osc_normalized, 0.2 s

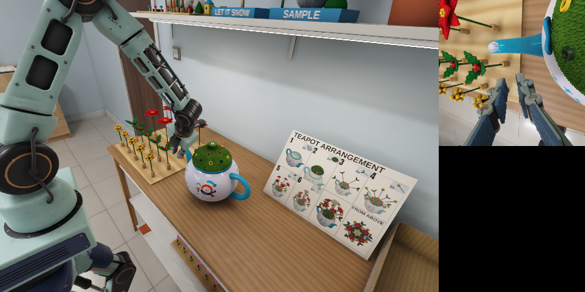R 455 146 177, 9 53 -84, 36 -81 -47, 17. Base. Camera 136 -513 666, 54 65 -53, 78 -62 4

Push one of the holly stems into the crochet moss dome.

[-0.026, 0.146, -0.147, 0.077, -0.310, 0.393, 0.76, 0.000, 0.000, 0.000]
